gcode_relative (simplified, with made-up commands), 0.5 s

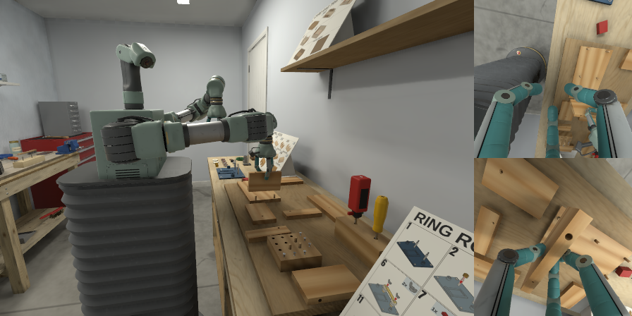R 529 106 150, 0 1 -100, -5 100 1, 10, tips 0 -21 146, 2 7 145, -9 7 143. L 335 273 315, 0 0 -100, 78 63 0, 42, tips 0 29 146, 24 -14 146, -25 -15 147. Base. Camera 229 -854 462, 17 96 -22, 98 -18 -1

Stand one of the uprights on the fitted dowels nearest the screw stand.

T1 G91 G1 X0.5 Y-1.2 Z0.5 A0.0 B0.3 C8.0 S9.2
T1 M100 (thumb) -1.0 1.0 -0.1
T1 M100 (index) 1.2 -0.1 1.1
T2 G91 G1 X-0.2 Y-0.7 Z0.2 A0.0 B0.0 C0.0 S42.2
